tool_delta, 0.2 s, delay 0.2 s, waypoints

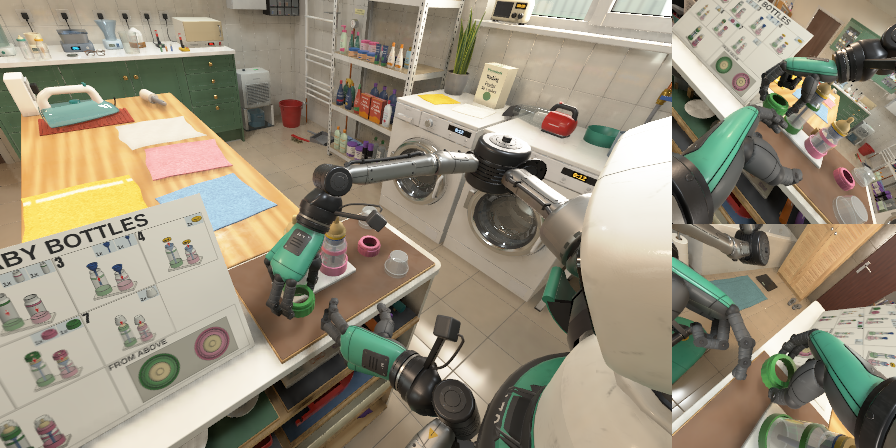R -41 455 365, -1 100 0, -57 -1 -82, 50, tips 15 13 124, 24 78 125, 6 78 125, -10 41 58, -21 40 53. L 67 462 354, -2 34 94, 100 0 2, 70, tips 15 -4 125, 24 -89 126, 6 -90 126, -10 -40 66, -21 -39 60. Base. Camera 1420, 4 61 79, 100 -6 0

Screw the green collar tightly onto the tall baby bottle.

R493492410500501455486t502524496i498488498m500488497r500501498l500501498 L502490505500500500499t500500500i500500500m500500500r500500500l500500500 B500500500
